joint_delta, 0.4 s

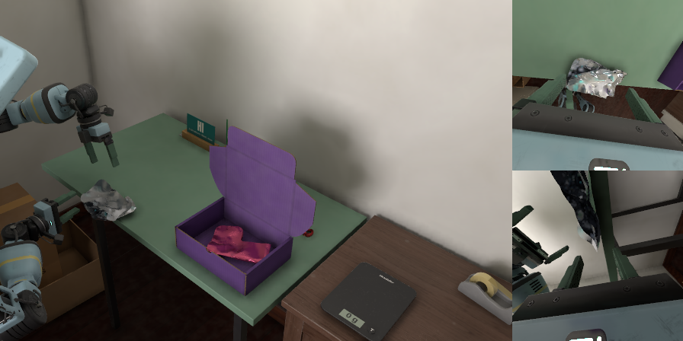R joints 54 -11 -86 79 -64 -57 -4, 413 254 13, 86 50 -2, -1 -2 -100, 55. L joints 87 52 -46 105 -98 95 66, 528 266 133, 12 -29 -95, 36 -88 31, 110. Torso joints 375. Base. Camera 279 -1079 1000, 42 71 -56, 87 -48 5

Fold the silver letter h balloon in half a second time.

R500500500500500500500495
